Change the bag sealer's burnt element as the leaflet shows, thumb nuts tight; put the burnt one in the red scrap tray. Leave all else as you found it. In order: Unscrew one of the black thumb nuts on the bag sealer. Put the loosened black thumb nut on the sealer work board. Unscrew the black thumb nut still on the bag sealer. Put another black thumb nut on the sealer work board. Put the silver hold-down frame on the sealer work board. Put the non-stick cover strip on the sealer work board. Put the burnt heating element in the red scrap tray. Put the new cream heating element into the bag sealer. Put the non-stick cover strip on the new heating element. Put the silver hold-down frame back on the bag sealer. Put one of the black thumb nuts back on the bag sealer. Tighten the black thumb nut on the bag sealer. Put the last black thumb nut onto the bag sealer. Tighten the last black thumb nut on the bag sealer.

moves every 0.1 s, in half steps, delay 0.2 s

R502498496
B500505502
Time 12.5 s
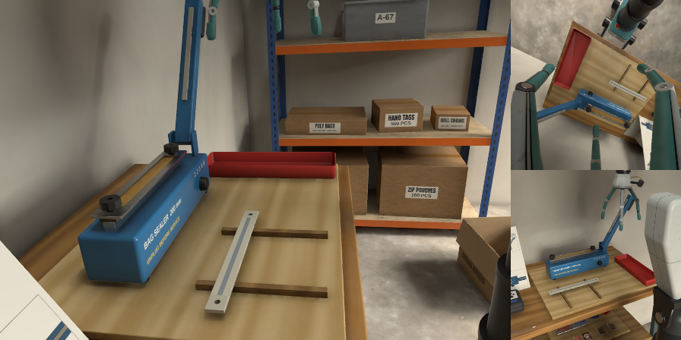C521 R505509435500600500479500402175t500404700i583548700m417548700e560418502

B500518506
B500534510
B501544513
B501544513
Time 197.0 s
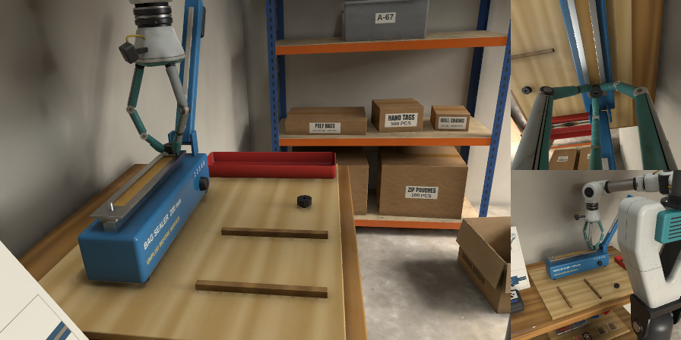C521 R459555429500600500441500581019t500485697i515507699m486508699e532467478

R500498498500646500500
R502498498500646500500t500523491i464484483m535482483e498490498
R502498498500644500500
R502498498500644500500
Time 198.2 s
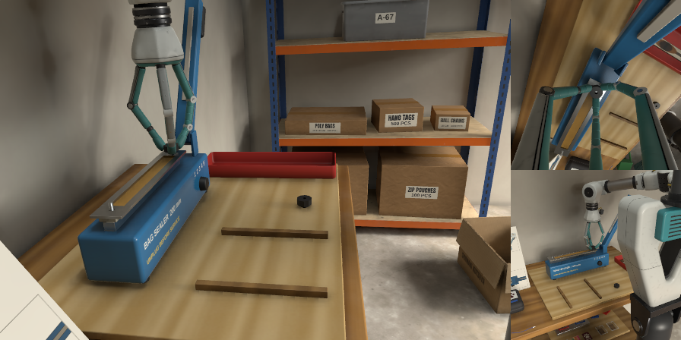C521 R459555429500600500595500468019t500485697i515508699m486508699e532464477

R502498496500644500500
R502498496500646500500i463484482
R502498496500646500500
R502498496500644500500
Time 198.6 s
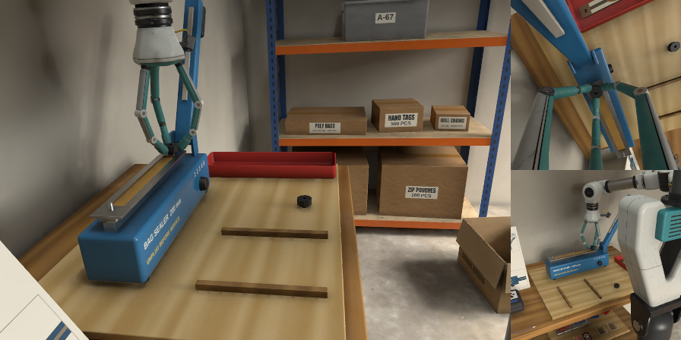C521 R459555429500600500540500408019t500485697i515508699m486508698e532463477

R500498496500644500500
R500498496500644500500
R500498496500620500500
R500498496500574500500i463485482m536482482e497478492
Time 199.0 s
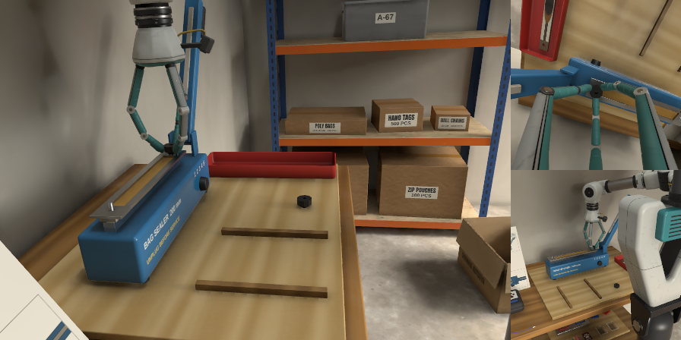C521 R459555429500600500458500409019t500485697i515508699m486508698e532463477

hold
hold
R500498496500502500500
hold
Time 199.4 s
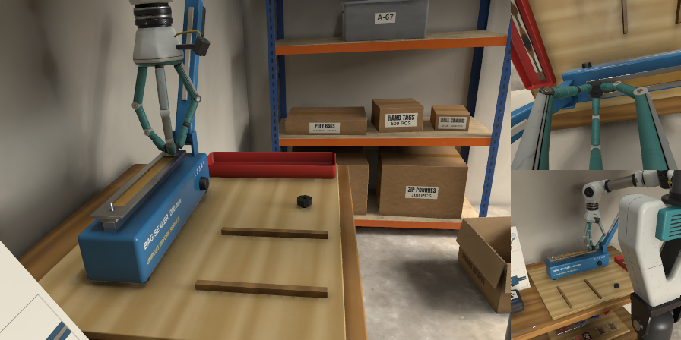C521 R459555429500600500424500435019t500485697i514508698m486508698e531459476

hold
Rt500518494i471488487m528487487
Rt500506498i490496497m510495497
Rt500499500i501500500m499500500
Rt500499500i501501500m499501500
Rt500499500i501501500m499501500
Rt500499500i501502500m499501500
Rt500496500i504503500m496503500
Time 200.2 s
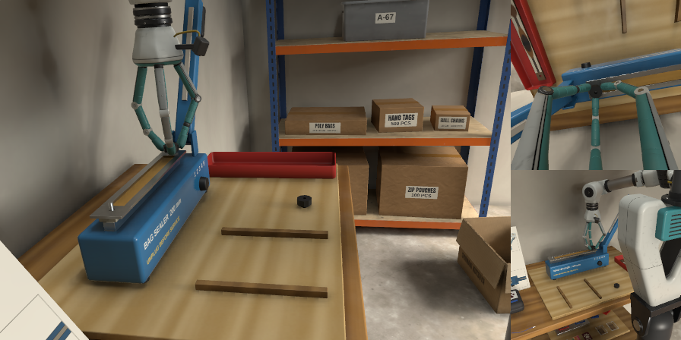C521 R459555429500600500424500436025t500481698i517509699m483509699e531459476

Rt500494500i504503500m496503500
Rt500495501i504502500
Rm498501500
R502498498500492500500
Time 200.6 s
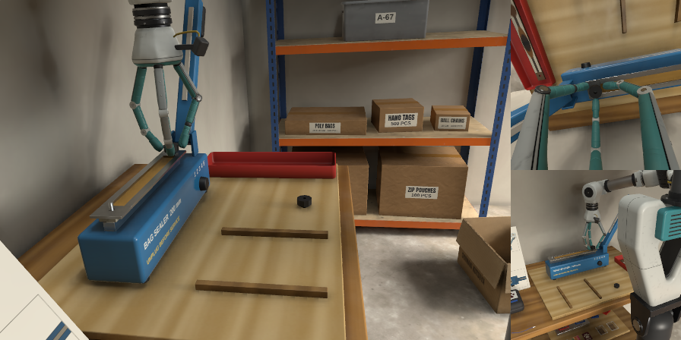C521 R459555429500600500424500435035t500476698i521512699m479512699e531459476

R502498498500454500500
R502498498500408500500
R502498498500374502500
R502496498500360502500
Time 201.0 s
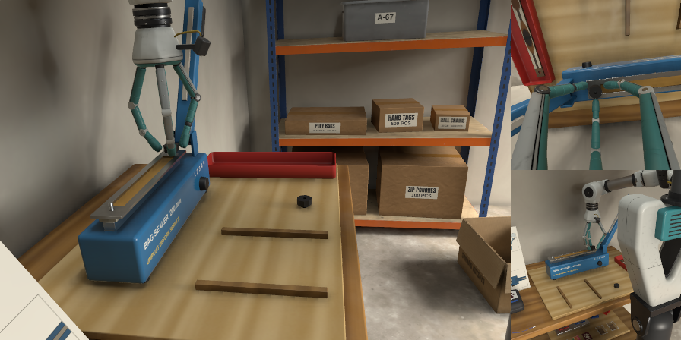C521 R459555429500600500433500426037t500475699i522512699m478512699e531459476

R502496498502356502500
R502496496502354500500
R500498496502354500500
R502498496500354500500
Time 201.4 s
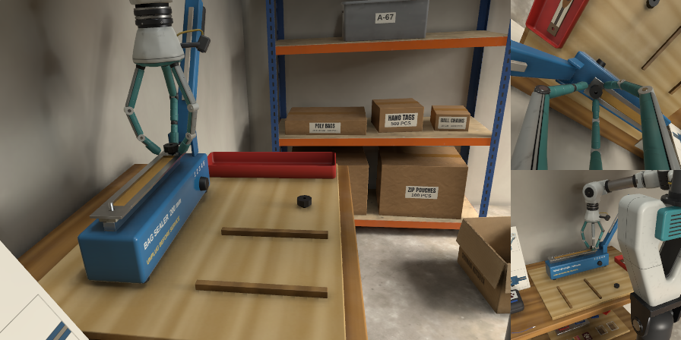C521 R459555429500600500507500400037t500475699i522512699m478512699e532461477

R500498498500354500500
R502498498500354500500e500506502
R502498498502354500500
R502496496502354500500
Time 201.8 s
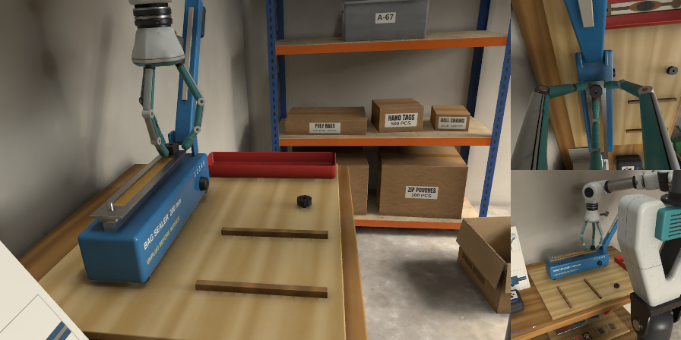C521 R459555429500600500580500439037t500475699i522512699m478512699e532463477

R502496498500354500500
R502496498500356500500
R502498498500356500500
R502498498500354500500
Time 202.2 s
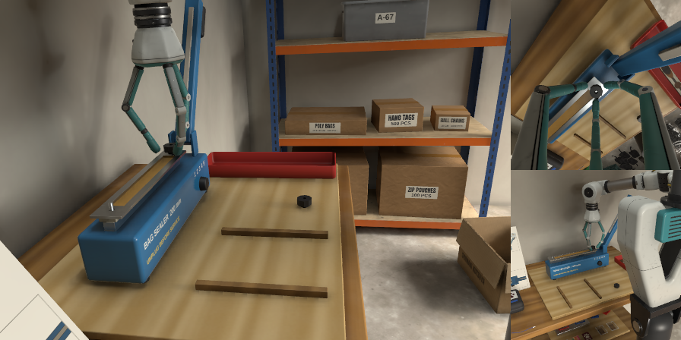C521 R459555429500600500595500530037t500475699i522512699m478512699e532464477

R502498498500354500500
R502498498500354500500e502506502
R502498498500354500500
R502498496500354500500
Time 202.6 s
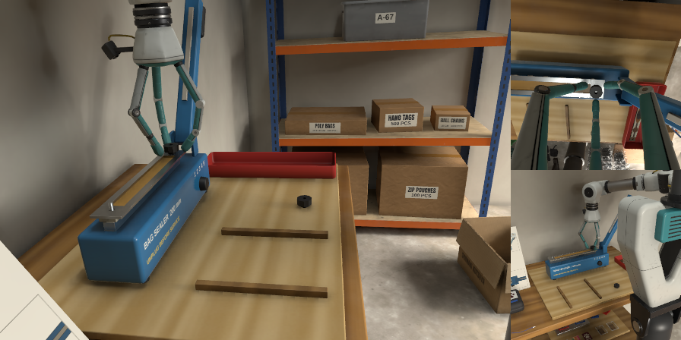C521 R459555429500600500550500587037t500475699i522512699m478512699e532466477

R502496496500354500500
R502498498500356500500
R500496498500356500500
R502498498500362500500
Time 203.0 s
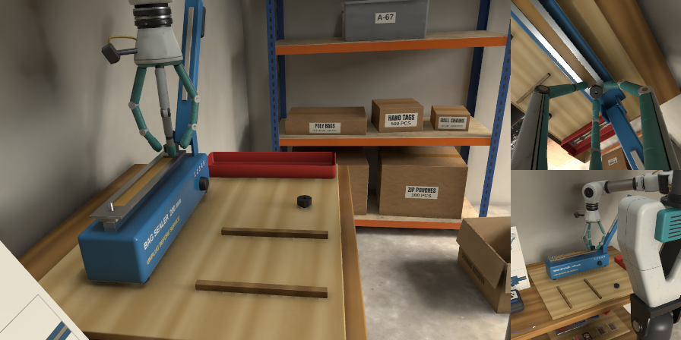C521 R459555429500600500468500595037t500475699i522512699m478512699e532466478

R502498498500402500500
R502498496500446500500
hold
hold
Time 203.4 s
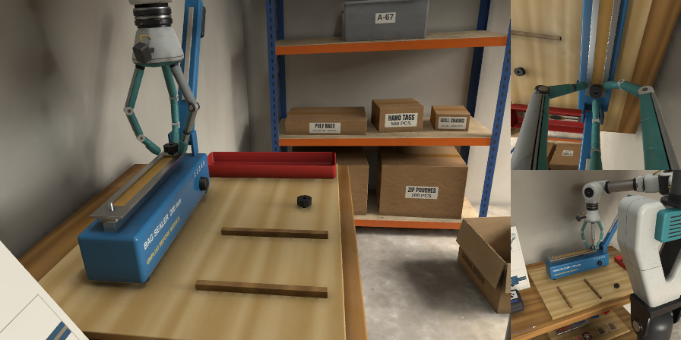C521 R459555429500600500413500549037t500475699i522512699m478512699e532468478

hold
hold
Rt500504501i497498501m503498501
hold
Rt500504500i496498500m504498500
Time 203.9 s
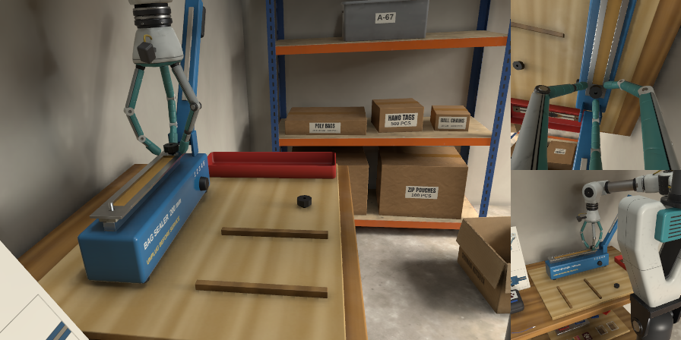C521 R459555429500600500412500547037t500475699i522512699m478512699e532468478

hold
Rt500514496i483491494m517491494
Rt500502500i498499500m502499500
Rt500508497i489494496m513493495
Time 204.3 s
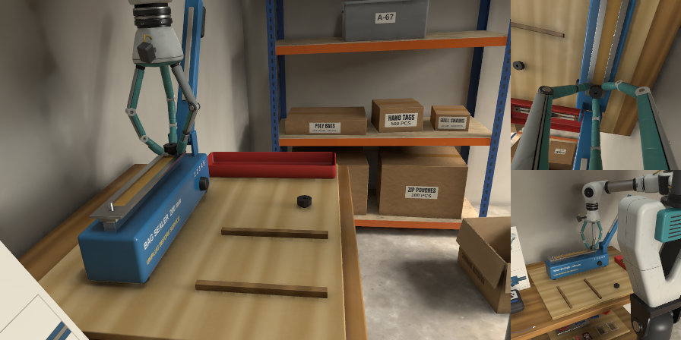C521 R459555429500600500412500547027t500480699i517510699m483510699e532468478

Rt500519493i475486489m527485489
Rt500522492i472484487m529483487
Rt500519493i474485488m528485488
R500496498500526500500t500518493i475486489m527486488e502492500
R500496498500572500500t500517494i476487490m526487489
R500496498500614500500i476488490m525487489
R500496498500638500500t500519493i473488488m526484488
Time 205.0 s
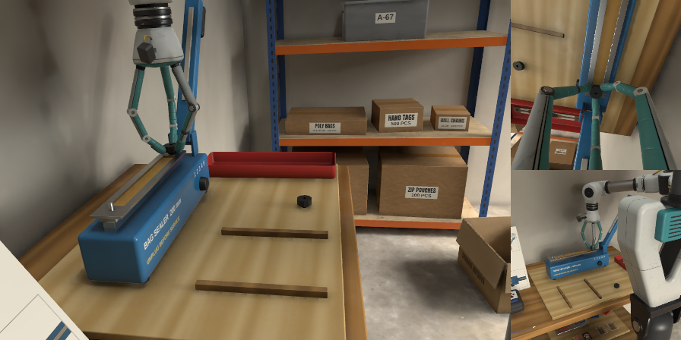C521 R459556429500600500413500550020t500484698i514507698m485508699e532468478

R500496498500646500500t500517494i474489489m524485489
R502496498502650500500t500520493i471487487m528483487
R502496498502650500500t500523491i468484485m533482484
R502496498502650502500t500526489i464482482m536480481
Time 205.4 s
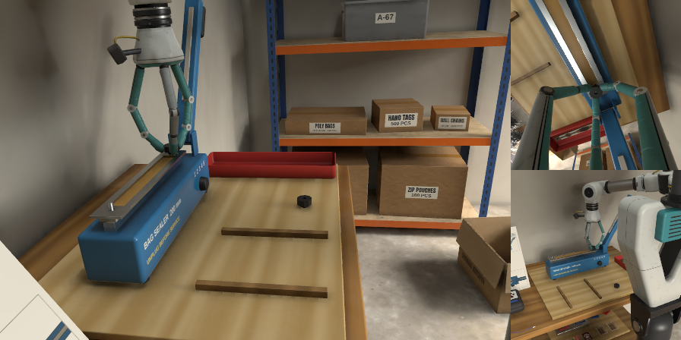C521 R459556429500600500477500597020t500484698i514507698m485508699e532466477

R502496498500648502500m536480482e502492502
R502496500500648502500t500525490
R502496500500648500500t500526489i462481480m538478480
R502496498500650500500t500527489i461481480
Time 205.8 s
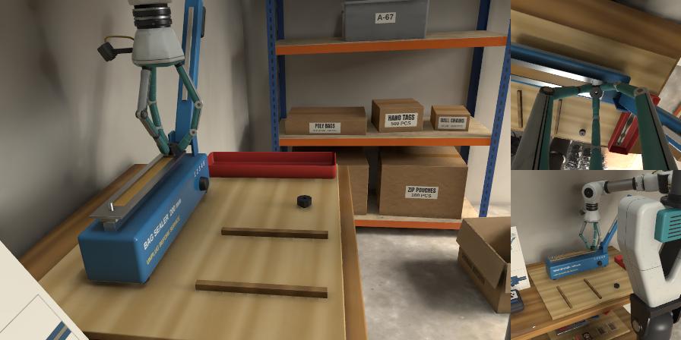C521 R459556429500600500560500580019t500485697i514507698m485509698e532465477

R502496498500650500500
R504496498500650500500m538478479
R504494498500648500500e500492500
R504494496500648500500
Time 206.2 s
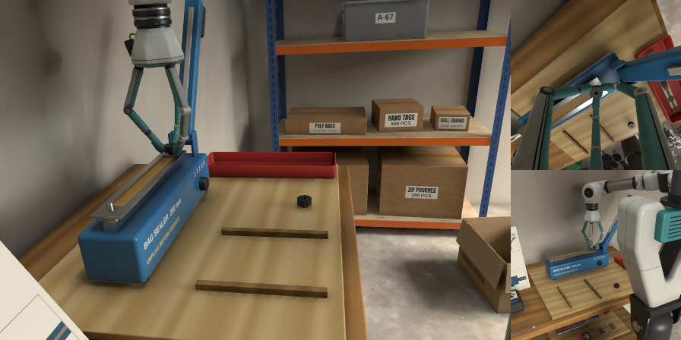C521 R459556429500600500599500517019t500485697i514507698m485509698e532465477

R502494496500636502500
R502496496500612502500i461482480
R502494496500590500500t500523491i464485483m534480483
R502494496500576500500t500517495i471489488m527484488
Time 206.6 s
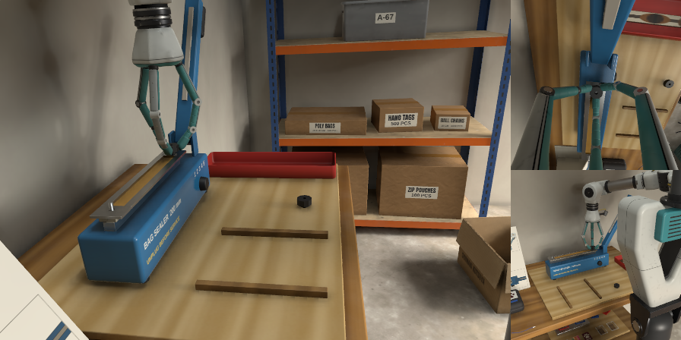C521 R459556429500600500578500437019t500485697i514507698m485509698e532463477

R502494496500572500500t500517494
R502496496500572500500
R500496496500572500500t500517494m527485488e497494494
R500496496500572500500
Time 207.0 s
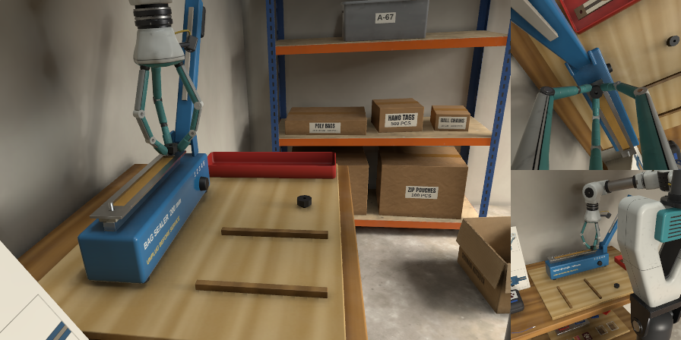C521 R459556429500600500534500406020t500484698i514508698m485509698e532462477

R500494496502558500500i472490488m526486488
R500494496502536500500t500520493i468488486m529483486
R500496496500516500500t500523491i464486483m533481483
Rt500526490i460484481m536479481
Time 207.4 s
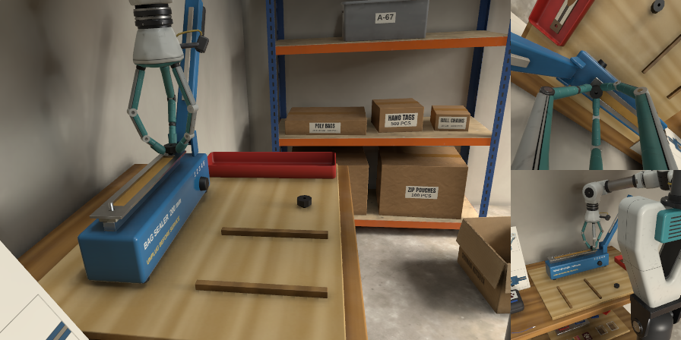C521 R459556429500600500496500400020t500484698i515508698m486509698e531461476

Rt500525490i461485481
hold
R500494496500504500500i462486482m535480482
R500494496502526500500i461485481
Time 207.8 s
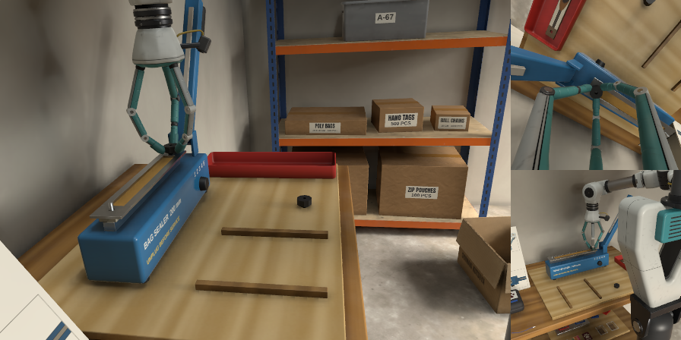C521 R459556429500600500491500400019t500485698i515507698m486509698e531461476

R502494496502550500500m536479481
R502494496502568502500
R500494496500576502500
R500494496500578502500i460485480
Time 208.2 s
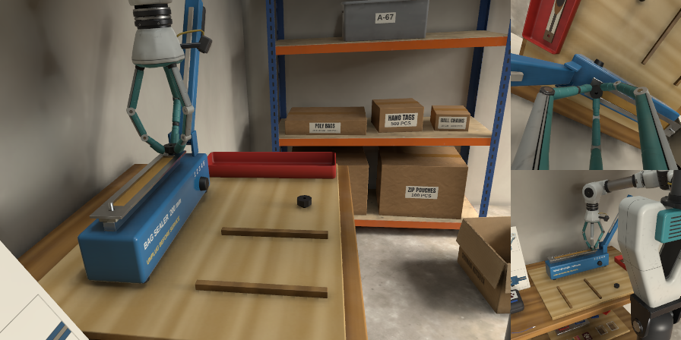C521 R459556429500600500479500402019t500485698i515507698m486509698e531461476

R500494496500576500500
R500494496500554500500i459487480m535477481
R500494496500530500500
Ri458489480m534476481
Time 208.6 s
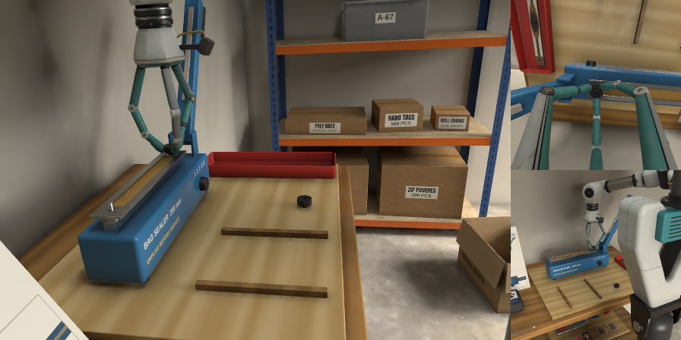C521 R459556429500600500436500424019t500485698i516506698m487510698e531460476

hold
hold
Rt500519493i468491486m526482487
Rt500506498i489497497m509494497
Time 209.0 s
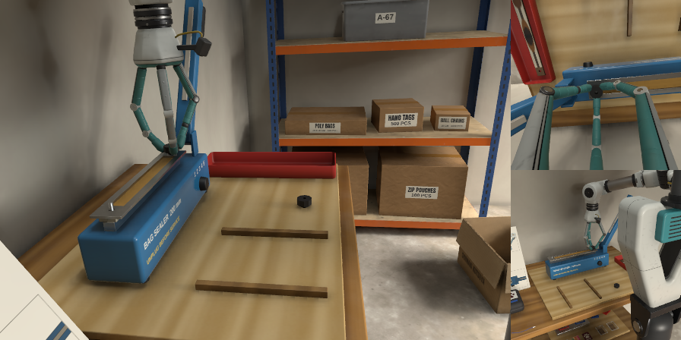C521 R459556429500600500430500429020t500484698i516506698m487510698e531460476

Rt500499500i501500500m499500500
Rt500499500i501501500m499500500
R502496496t500499500m498501500
Rt500499500i501502500m498501500
Rt500497500i503502500m497502500
hold
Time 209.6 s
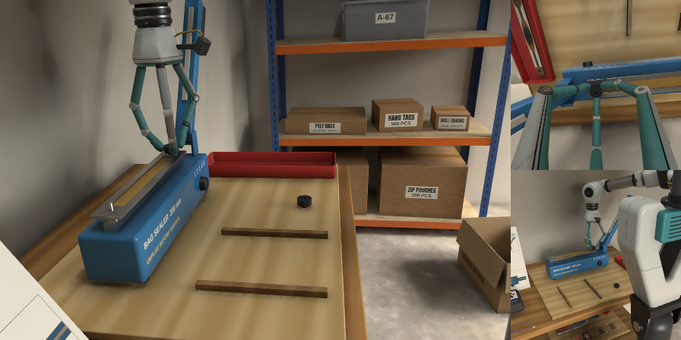C521 R459555429500600500430500429025t500481698i518507699m485511699e531460476

Ri502502500m498501500
Rt500498500i501502500m497501500
R502498498500492500500t500497501i501503501
R502498498500456500500m497500501
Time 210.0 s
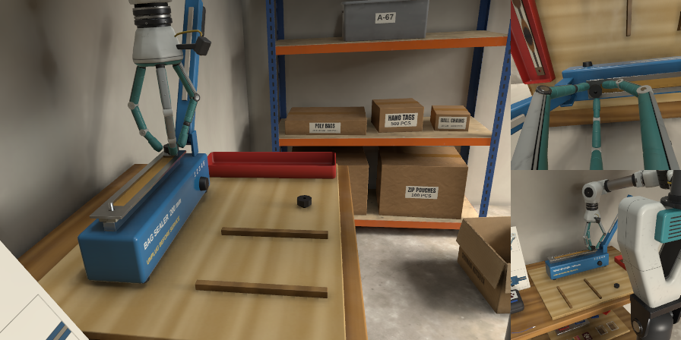C521 R459555429500600500430500429032t500478698i521510699m482513699e531460476

R502498498500414500500t500498501
R502498498500382500500i500501500
R502498498500370500500
R502498498500368500500e502504502
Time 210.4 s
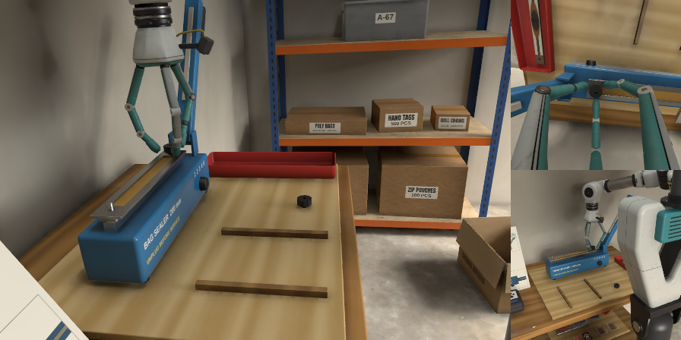C521 R459555429500600500462500408037t500475699i522512700m478513700e531461476

R502496498500366500500
R502496496502366500500
R502496496502372500500
R502498496500408500500
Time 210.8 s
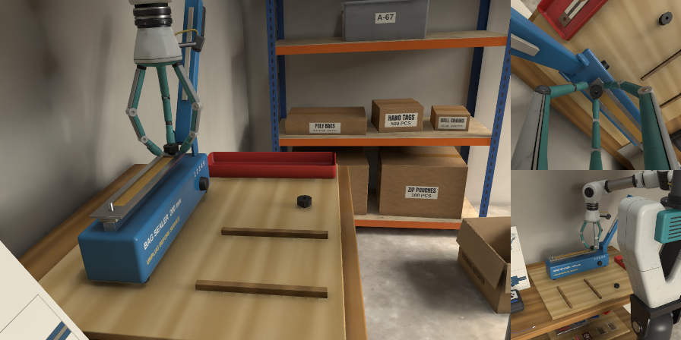C521 R459555429500600500528500404038t500475699i522513700m478513700e532461477

hold
hold
hold
hold
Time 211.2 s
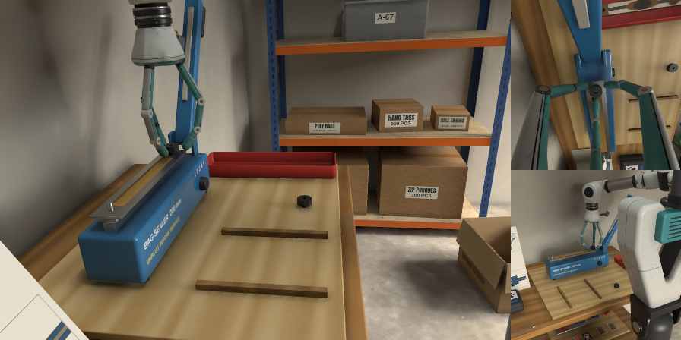C521 R459555429500600500571500429038t500475699i522513700m478513700e532463477

Rt500503500i497498500m503498500
Rt500505500i496497500m505497500
Rt500505500i496497500m505497500
Rt500505500i496498500m504497500
Rt500512496i484491494m516491494
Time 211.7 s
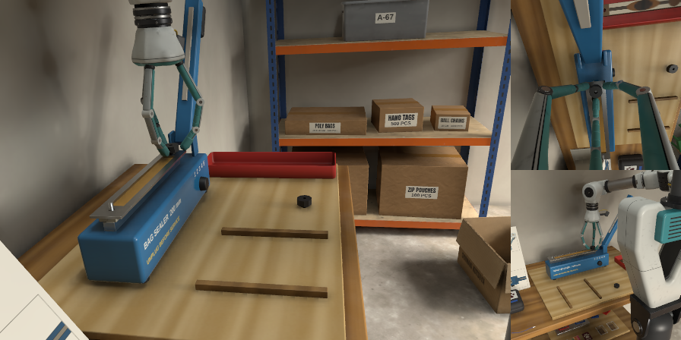C521 R459555429500600500571500429028t500480699i518510700m482510700e532463477

Rt500525490i468482485m531482485
R502498498500504500500t500526489i468482484m533481483
R502496498500524502500t500523491i471483486m530481485
R502496496500546502500i470483486m530480485
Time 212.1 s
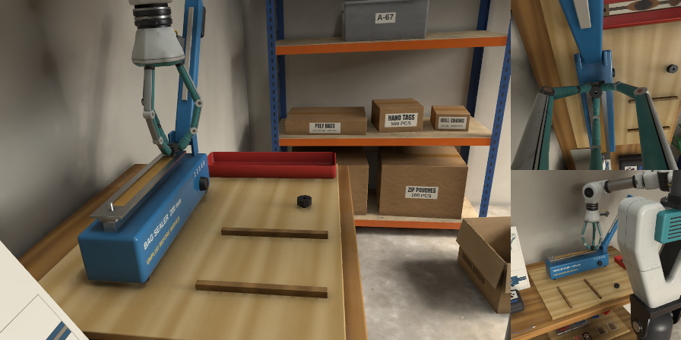C521 R459556429500600500570500429020t500484698i514508698m486509699e532463477

R502496496502564500500t500520493i473485488m526481487
R502496498502568500500t500516495i476490491m520483491
R502496498500550500500t500519494i472490489m521479489
R504496498500528500500t500521492i468491487m522476487
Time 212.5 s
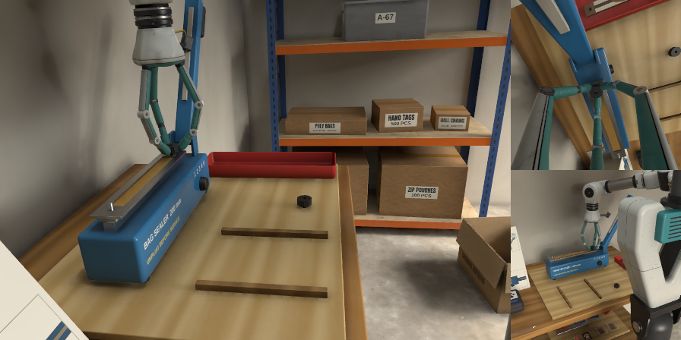C521 R459556429500600500546500411020t500484698i517505698m489512698e532462477

Rt500522491i464491485m524475486
Rt500521492i466493487m523476487
Rm523476487
Rt500521492i465493486m524475486
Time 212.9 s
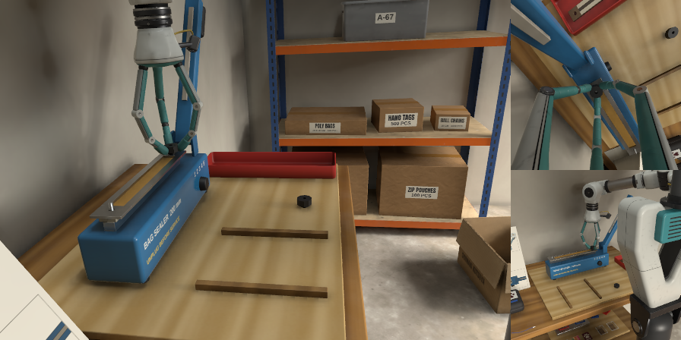C521 R459556429500600500535500406020t500484698i517504698m488511698e532462477

Rt500511496i482496494m512487494
Rt500499500i500499500m501500500
Ri501500500m500501500
Rt500499500i501501500m499501500
Rt500499500i501502500m499501500
Rt500498500i502502500m499501500
Rt500491500i506506500m491503500
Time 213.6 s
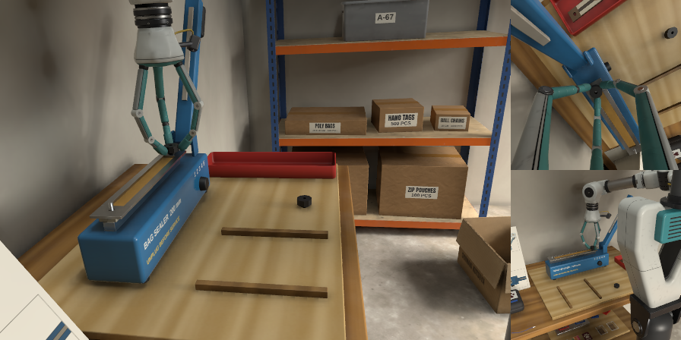C521 R459555429500600500535500406025t500481698i518505699m485512699e532462477

Rt500491501i506507501
Rt500495501m493501500
Rt500499501i501503500
R502486496
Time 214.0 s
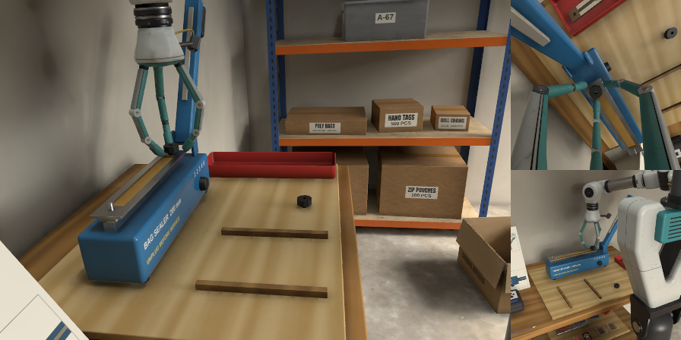C521 R459555429500600500535500406042t500472699i524512699m477515699e532462477

R504468496500498500500t500499500i500501500
R523458494500476500500
R557464490500438500500
R590482485500402500500
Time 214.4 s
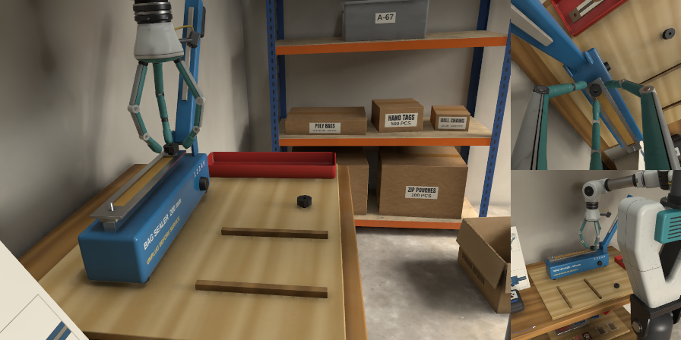C521 R460552429500600500537500407044t500472699i525514699m476514699e532460478

R610498481500380500500e545488557
R619516480500372500500
R621534480502370498500
R621548480502368498500
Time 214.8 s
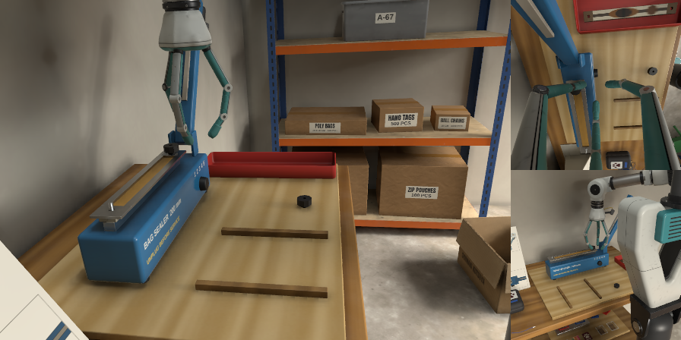C521 R473550427499600500579501439044t500471699i525514699m476514699e537458484

R621556480500370498500
R619560480500370498500
R619562480500372498500e529524531
R615562479500376498500e522520522
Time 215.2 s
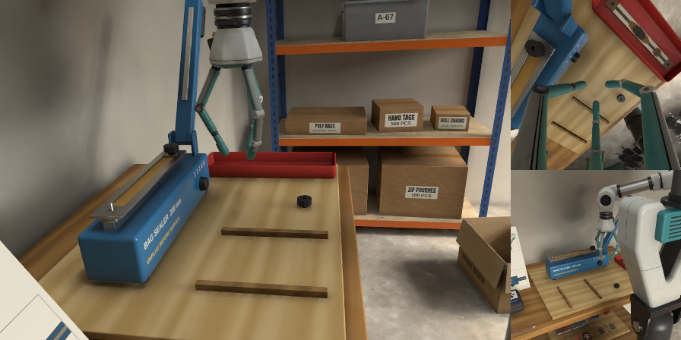C521 R493558424499600500599501511044t500471699i525514699m476514699e544460492

R606562481500384498500
R588558483500404498500
R560550488500434498500
R533536493500464500500
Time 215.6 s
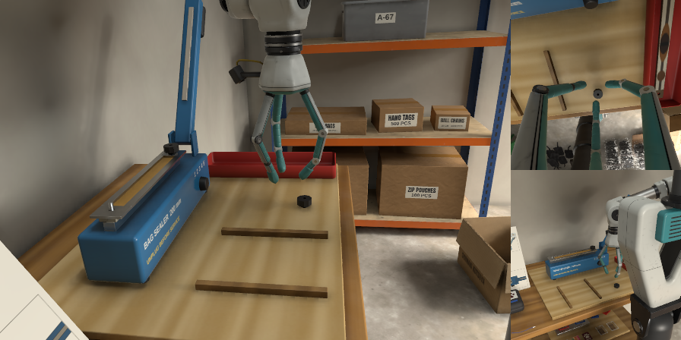C521 R512569421499600500568500573044t500471699i525514699m476514699e547464496

R513520495
hold
hold
R502498498
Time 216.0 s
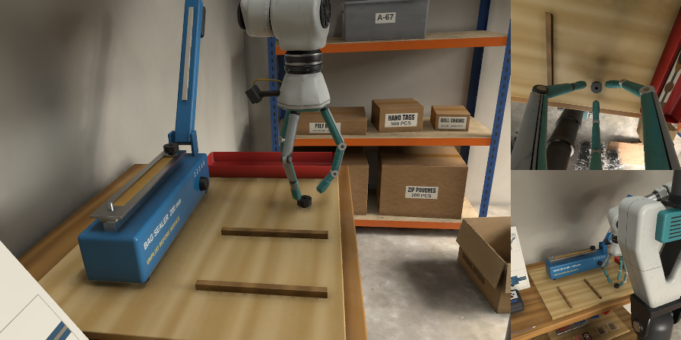C521 R518575420499600500550500587044t500471699i525514699m476514699e547468496

hold
R502500498
R502510500
R502522500500500498500
R500528500
R500526500
